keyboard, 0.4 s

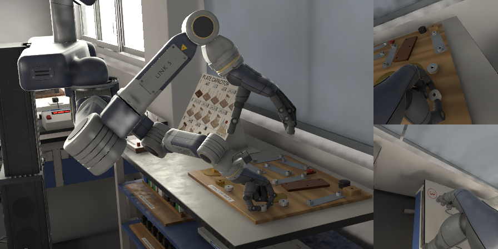R 136 293 1129, 0 100 0, 100 0 -4, 96, tips 15 -12 123, 21 106 124, 4 106 125, -13 107 122, -28 104 102. L 188 640 1521, 18 95 -24, -81 0 -59, 7, tips 18 -31 107, 18 -62 108, 7 -43 67, -10 -40 59, -21 -40 54. Base. Camera 651, -1 24 97, 100 5 0

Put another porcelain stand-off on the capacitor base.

L> a7 r54 w35 q1 x7 middle 0 0 -2 little 0 -1 -1
